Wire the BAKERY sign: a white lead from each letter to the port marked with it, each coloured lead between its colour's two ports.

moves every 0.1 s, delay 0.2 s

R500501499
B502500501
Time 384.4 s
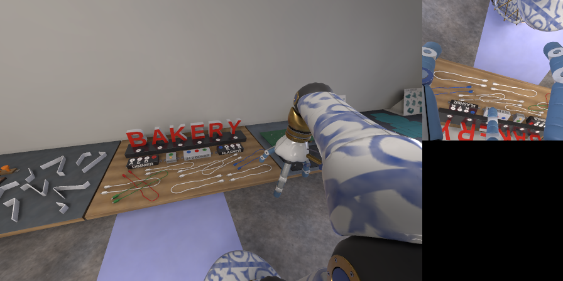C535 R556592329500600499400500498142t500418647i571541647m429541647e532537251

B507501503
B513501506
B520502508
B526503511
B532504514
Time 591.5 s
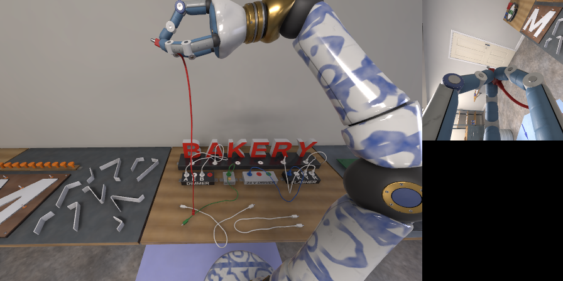C535 R477501334402517494518597484004t500494644i510505645m489505644e565546284

hold
Rt500501499
hold
hold
hold
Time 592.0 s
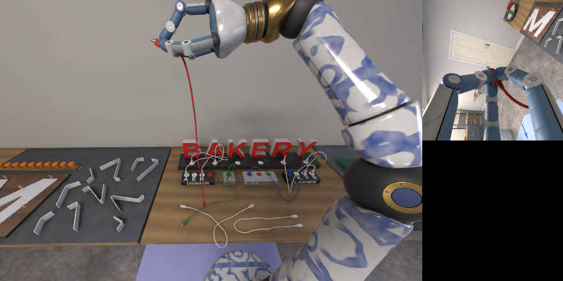C535 R477501334402517494518597484004t500494643i510505645m489505644e565546284

hold
hold
hold
hold
hold
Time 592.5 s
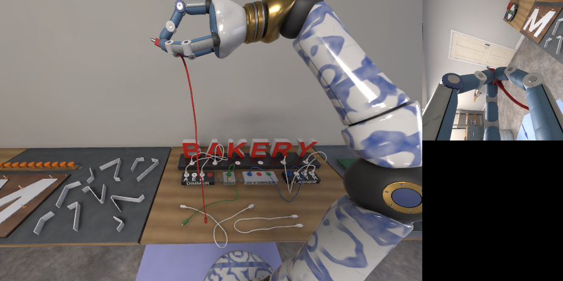C535 R477501334402517494518597484004t500494643i510505645m489505644e565546284

hold
hold
hold
hold
hold
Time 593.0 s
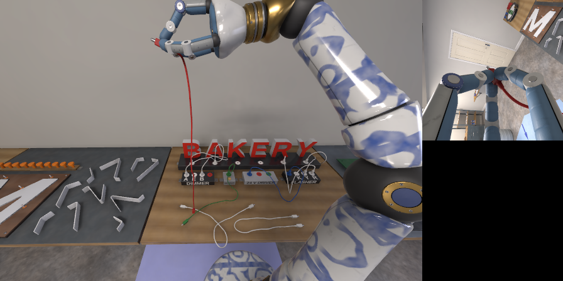C535 R477501334402517494518597484004t500494643i510505645m489505644e565546284

hold
hold
hold
hold
hold
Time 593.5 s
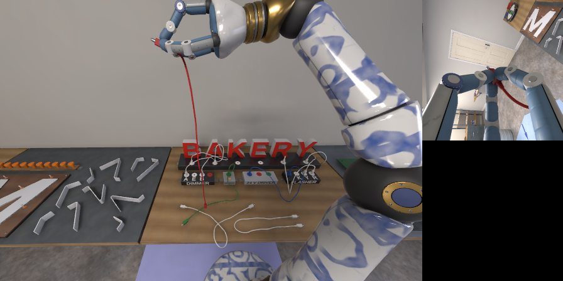C535 R477501334402517494518597484004t500494643i510505645m489505644e565546284

hold
hold
hold
hold
R497501497
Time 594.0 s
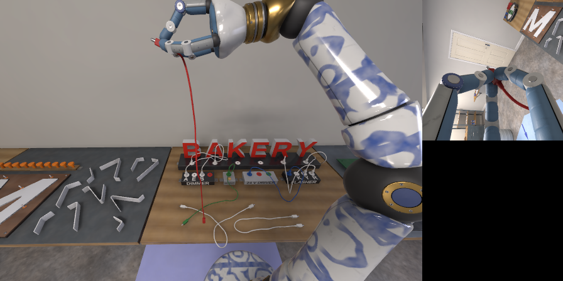C535 R477501334402517494518597484004t500494643i510505645m489505644e565546284

R493501493t500501500i475496485
R488502487i476497485m525495484
R485505484t500500501
R485516485i476497486
R489528489m524495485
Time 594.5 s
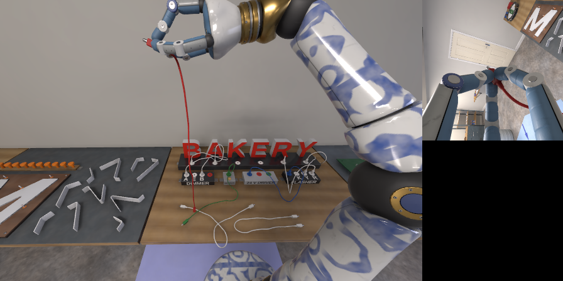C535 R473502329402517494518597484004t500493644i510505645m489505644e566545281

R497541495501499499500i477497486
R504551502503498497500
R515555511506496494500
R526555518510494491500e520516514
R535552524513492488500
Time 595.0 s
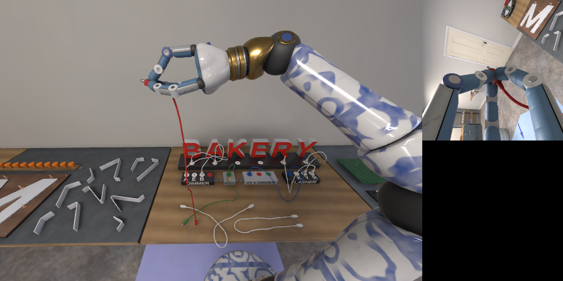C535 R471521327402519493520597487004t500493644i510505645m489505645e575549277

R539548528515491487500
R540546528516490485500
R541546528517489484500t500500499
R541545528518488483500
R541546528520488482500m524496485e499508519
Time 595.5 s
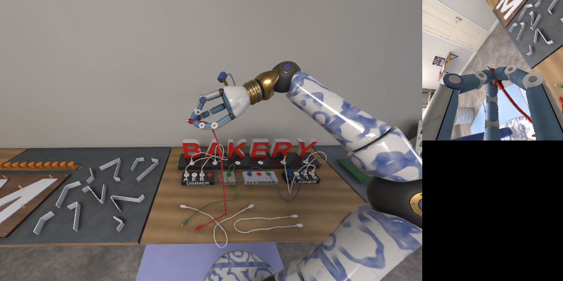C535 R491547340410542486540590516004t500493644i510505645m489505645e583557285

R540546528521488481500e499507516
R540545528521487481500e499506512
R540545527522487481500e501505508
R541545528523487480500e503505504
R541545527523487480500
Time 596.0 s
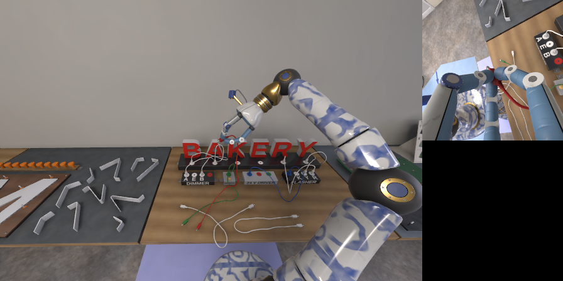C535 R515575356434575490556558560005t500493643i510505645m489505644e585563294

R540546527523487480500
R540546527522487480500
R541545527522487480500e514508491
R541546527522487481500e518511489
R541546527522487481500e519512487
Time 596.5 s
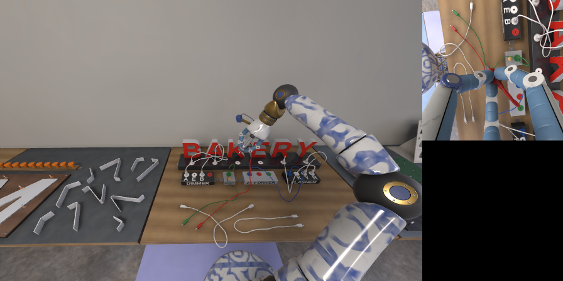C535 R535597369461592508551514585005t500493643i510505645m489505644e588565293

R541547527522488482500e519513486
R541547527521488483500e519515486
R542546527519489484500e519518488
R541547527518490485500e518520490
R537551525517491487500e517521492
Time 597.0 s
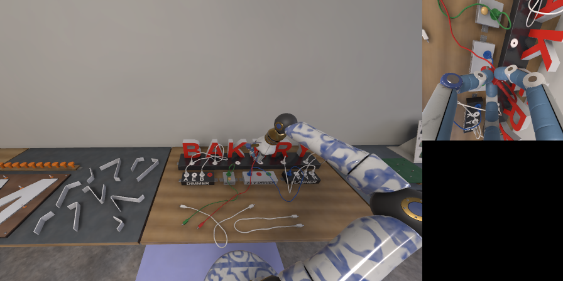C535 R559624385487591539524465591005t500493643i510505645m489505644e600575287

R532553522515492488500e515522495
R523552517512493490500e512521499
R513547511510495493500e509518501
R506538507507497496500e506514503
R502529504e504511504
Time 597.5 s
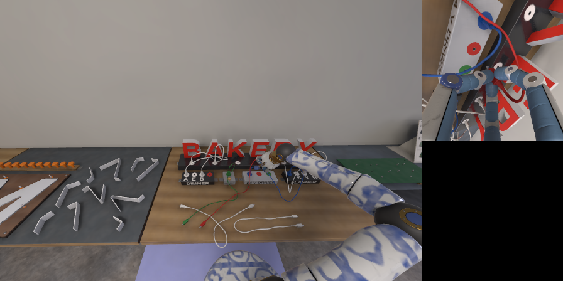C535 R573648396496582556503444583005t500493643i510505645m489505644e606584286

R501518502501500499500t500510495i482490489m518491489e502507504
R500510501
R500504500m519491489
R500502500t500509495i481491488
hold
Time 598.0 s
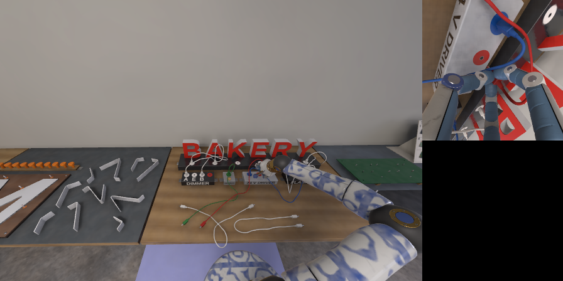C535 R574659397498580560500440580004t500494643i511504645m488504645e609590288

hold
Rm520492488
Re498495499
Re487475502
R499501500e473455505
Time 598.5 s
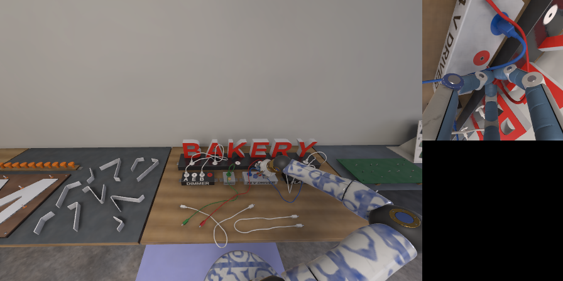C535 R574659397498580560500440580004t500494643i511503645m489504645e609590288

Re464448508
Re460453509
Re460461510
R500500500e462469510
R500500500e467476510
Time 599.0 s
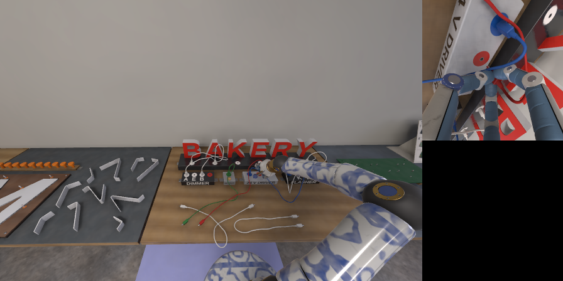C535 R574659397498580560500440580004t500494643i511503645m489504645e595570291

Re473483508
R500501500e478488507
Re482491505
R500500500500500500500e486493504
R499501500e488495504
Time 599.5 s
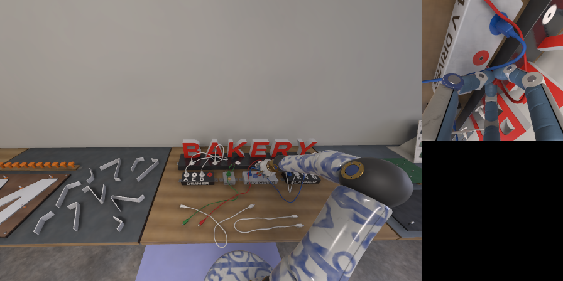C535 R574659397498580560500440580004t500494643i511503645m489504645e577558296

R499501500e490496503
Re493497502
hold
hold
hold
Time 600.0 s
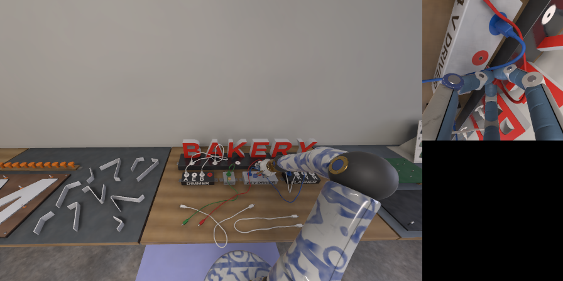C535 R574659397498580560500440580004t500494643i511503645m489504645e573556298

R499503500t500512493i478490485m522490485
R499505500499500499500t500513492i476489484m524489484
R499507500497500499500i476489483
R499508500497500499500t500513492m524489483
R499508499497500499500
R499506499
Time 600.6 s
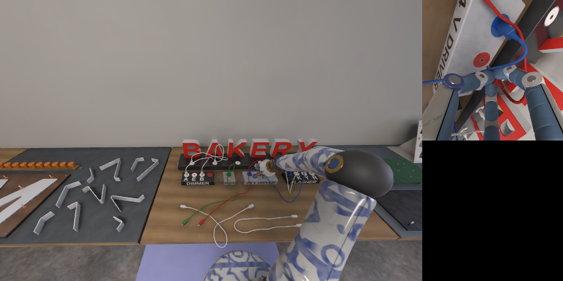C535 R574661397499581559500441581003t500495643i511503645m489504645e572556299

R499504500499500499500
R500502500
hold
hold
R500502500
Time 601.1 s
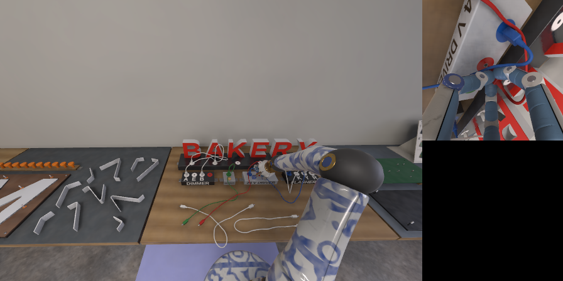C535 R573663397500583556499444583003t500495643i510503645m489504645e570557301

R501503500
R501504500
R501505500
R500506500
R500506500
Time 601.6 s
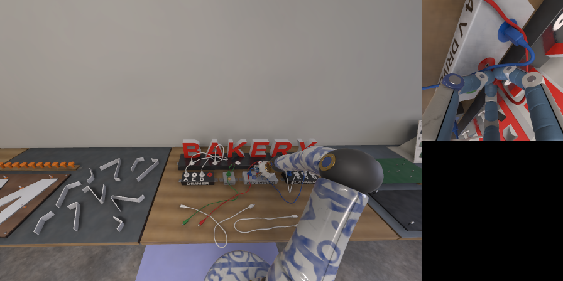C535 R574664397500583556499444583003t500495643i510503645m489504645e570557301

R500507500
R500509500
R500510500
R500510500
R500510500
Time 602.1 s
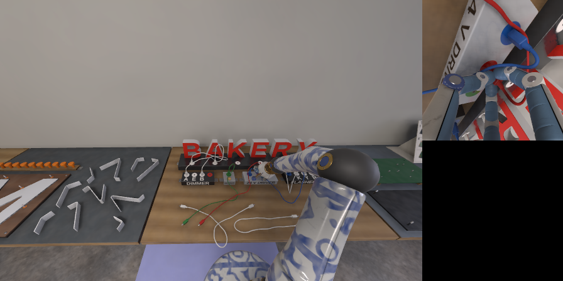C535 R574665397500582557499443582002t500496642i510504645m489504645e570558303

hold
hold
hold
R500505501t500508495i478489486m522490486
R500502500500500500500t500499500i489495494m512495494
R500501500t500488504i501502500m500502500
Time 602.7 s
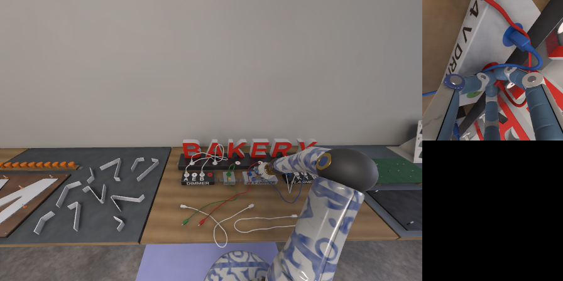C535 R574666397500582557499443582001t500497641i510504645m489504645e570558303

R500499500498500500500t500485505i505505502m496505502
R501495503492501500500t500485505i506506502m495506502
R501491506486501500500t500492502i505506501m496506501
R500490507482500500500t500498500i504505501m498502500
R500492507481500500500i501501500
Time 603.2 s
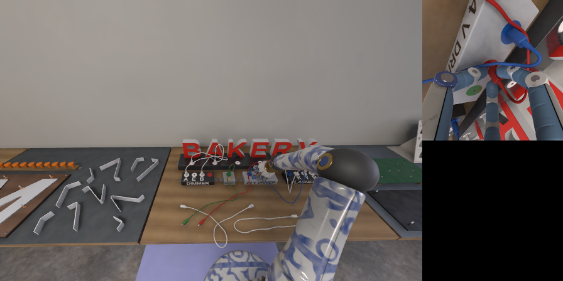C535 R574664397500588548500452588021t500481647i516509647m484509647e570558304

R500494507481500500500i499499500
R500496506482500500500
R500498503488500500500
hold
hold
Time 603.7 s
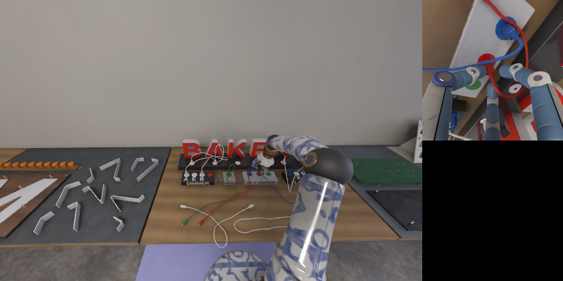C535 R574661400499598519499481598022t500481646i516510647m483510646e569566313

hold
R500501500499501499500t500502500i498498500m502499500
R500500500497501499500t500504500i496497500m504498500
Rt500504500i496497500
R500502501t500504500i495497500m504497500
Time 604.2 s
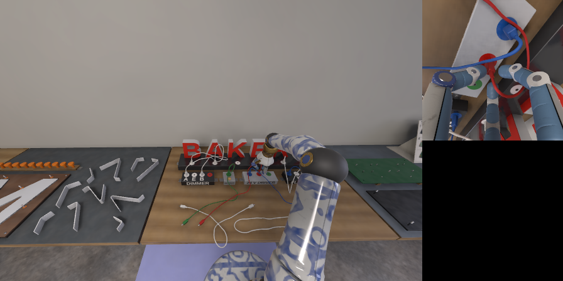C535 R574660400501599517500483599019t500483646i515508647m485509647e569566314

Rt500504500i495497500m504497500
Rt500504500i495497500m504497500
R499502499t500504500i495497500m505497500
R499502498t500505500i495497500m505498500
R499503498t500499500i499500499m505497500
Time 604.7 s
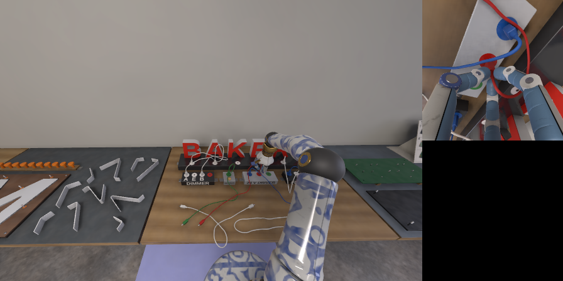C535 R574660400501599516500484599007t500488647i509505647m490506647e569567315

R499504498t500504498i493496496m506497497
R499506498t500510495i486491491m513492492
R499508499t500515493i480488487m518489487
R500510499t500515493i479488487m519489487
R500512499
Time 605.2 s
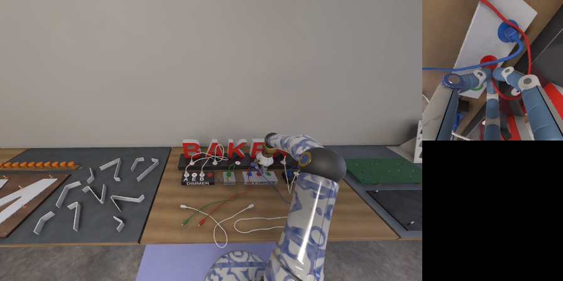C535 R574661399501599517500483599002t500491646i507505647m492505647e568566314

R500513499t500512493
R500512499
Ri480488486
hold
hold
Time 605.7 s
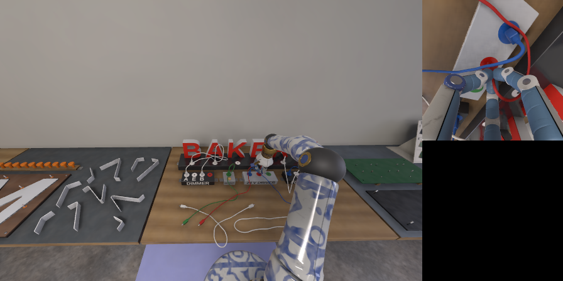C535 R574662399501598517500483598000t500493646i507504647m492504647e569567315

R500507500499500500500t500510494i483490488m517491488
R500502500500500500500t500501498i494496494m507497494
R500501500t500490500i506503498m495503498
R500500500t500487501i511506500m490506500
R499499500t500487502i512507501m489506501
Rt500493501i508505501m492505501
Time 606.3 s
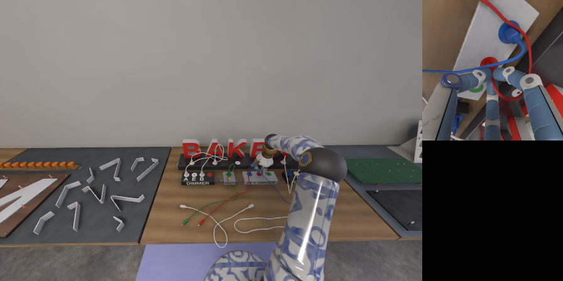C535 R574662399501598518500482598011t500485645i511506645m489506645e568566314

R500500500t500498500i503502500m497502500
hold
R500499500m501500500
R500497499
R500492498
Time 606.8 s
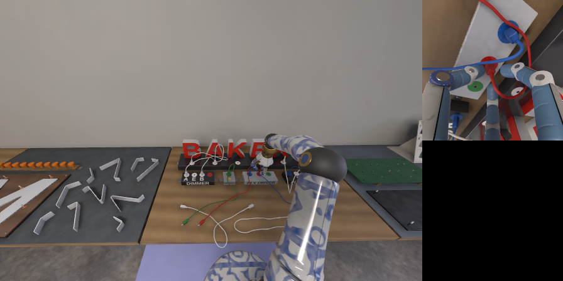C535 R573661399501598517500483598026t500479646i518511646m482511646e568566314

R500488497
R499481497
R499474495500501500500
R496464491498503500500
R490460486494505500500
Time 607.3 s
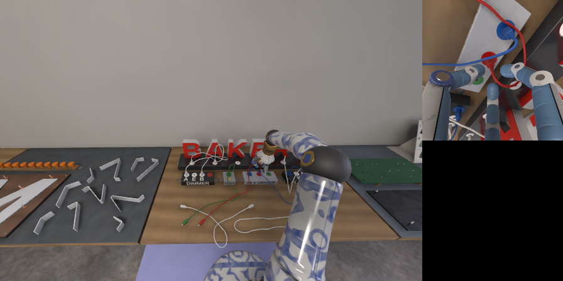C535 R573652397501598518500482598026t500479646i518511646m482511646e567562310

R474468478489508500500
R458481470485511502500
R449492464482514503500e482494500
R447499463480516504500
R447504464478518506500
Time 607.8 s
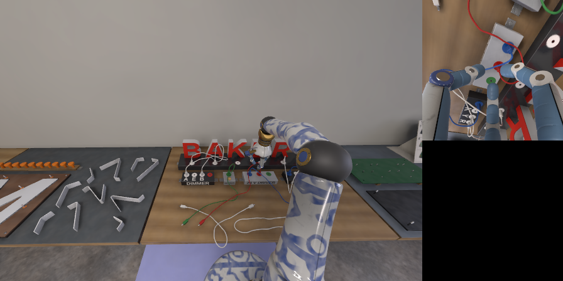C535 R557638384500600498517502599026t500479646i518511646m482511646e558555307

R445507464477518508500
R447511463477519509500
R448514463477519511500
R449519464479518512500
R450524464480518513500
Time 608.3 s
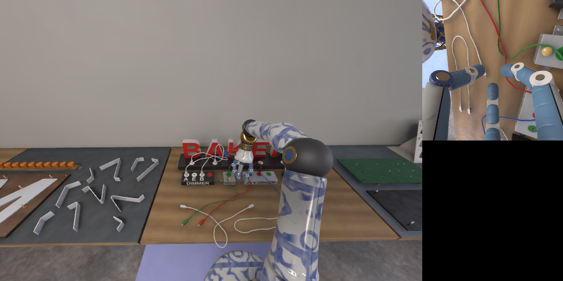C535 R529641364480591464544541580026t500479646i518511646m482511646e553557311

R452529465482517513500e509510509
R454533467485515513500
R461538472489512512500
R470541477491510509500
R482534485495506505500
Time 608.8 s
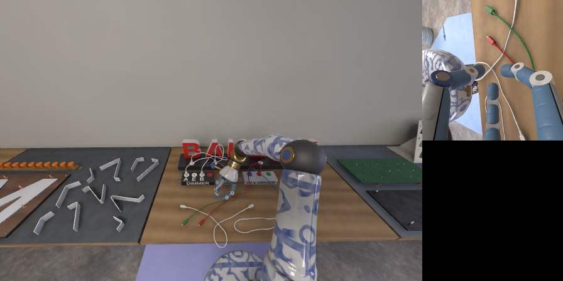C535 R506653348453572450550569553026t500479646i518511646m482511646e555561315

R491523492
R496512496
hold
hold
hold
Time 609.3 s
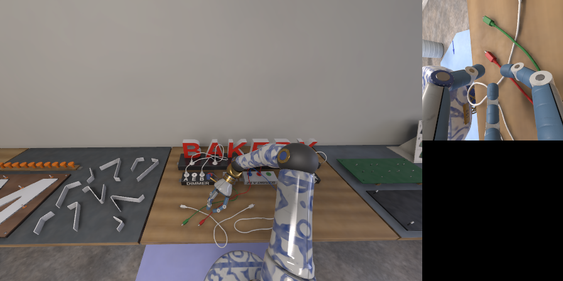C535 R498665342445566449549575545026t500479646i518511646m482511646e557568321

R496504496
R492507491500500501500
R486511485
R482515482
R482516482500499500500
R486516486
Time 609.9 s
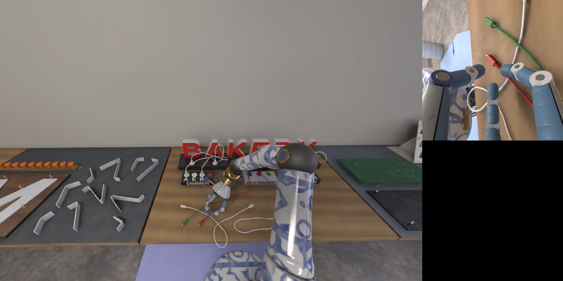C535 R495667339444566449548575545026t500479646i518511646m482511646e556568321

R491513491
R495510495
R497507497
R499505499
Ri500500501
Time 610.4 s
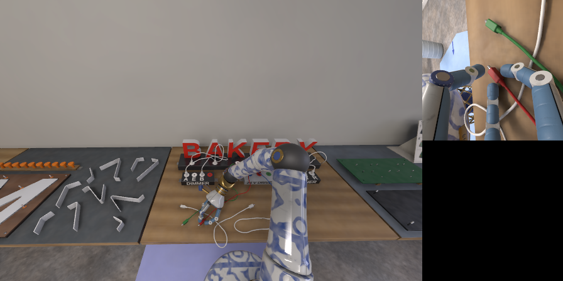C535 R489674333445566448548575545026t500479646i518511646m482511646e554570324

Ri500501501
Rm499502501
Ri500502501
Rt500502500i498501501m501501501
Rt500504501i496499501m503500501
R499503499t500504500i495499500m504499500
Rt500505500i495499500m504499500
R500502500t500506500i496499500m504499500
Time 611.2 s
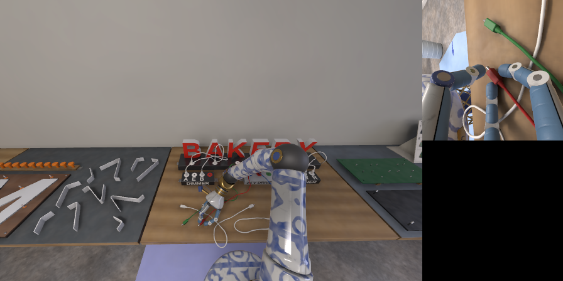C535 R488675333445566449548575545022t500481646i516508647m483508646e554571324

Rt500502499i498500499m502501499
Rt500503498i494498497m505499498
Rt500505496i491496494m509497495
Ri491496495
Ri491496496m509496496
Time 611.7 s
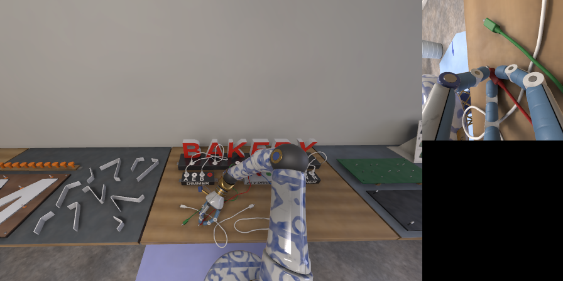C535 R488675332445566449548575545012t500487646i512506646m487506646e554571324

Rt500501500
hold
Rt500501500
Ri491499496
hold
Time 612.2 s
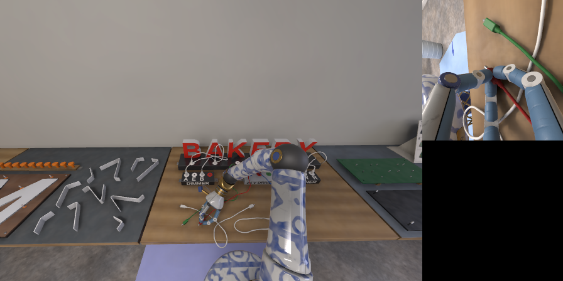C535 R488676332445566449548575545007t500491643i511503645m488504645e554571324

R500502500m509499496
hold
R500499500
R500496500
R500493499
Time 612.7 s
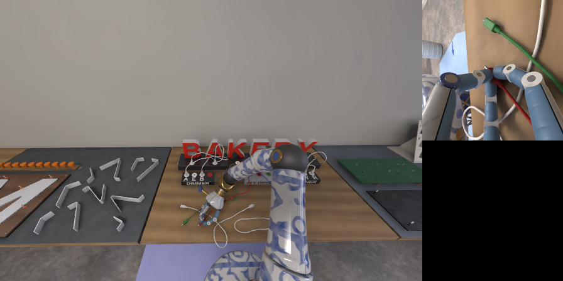C535 R488676332445566449548575545006t500491643i511503645m488504645e554571325

R500489499
R500483500
R500478500
R500479500e502488489
R500484500
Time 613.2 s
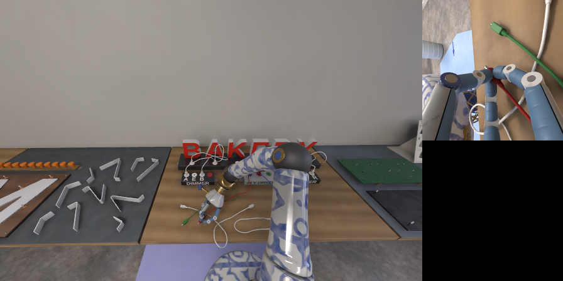C535 R488670332445566449548575545006t500491643i511503645m488504645e554567321

hold
R500498500
hold
R500501500
hold
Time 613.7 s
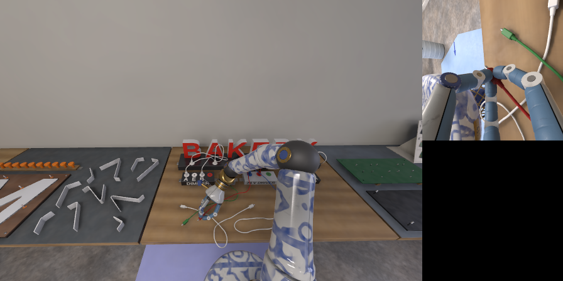C535 R488663332445566449548575545006t500491643i511503645m488504645e554563318

hold
hold
R499501500
hold
hold
hold
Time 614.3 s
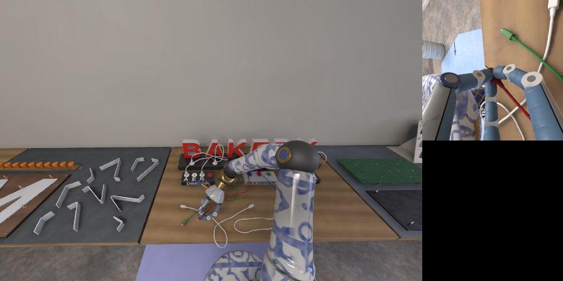C535 R488663332445566449548575545006t500491643i511503645m488504645e554563318

R501495506502499498500t500505497i486496492m514495492
R501488513505498495500t500510495i480493488m519492489
R501478523511495490500i480492487m520492488
R501470532517492484500t500507496
R501467536522490480500
R501469537526489479500i480493487m520493488
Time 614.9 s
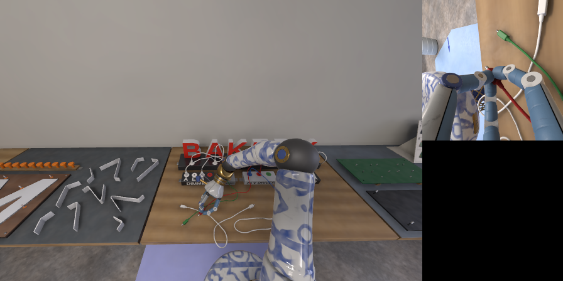C535 R489657340455576454552564556003t500494642i510502645m488503645e546556312

R501472538528489479500
R501476537529489480500
R502482539531489480500
R503487540532489482500m520494488
R504493543532489484500
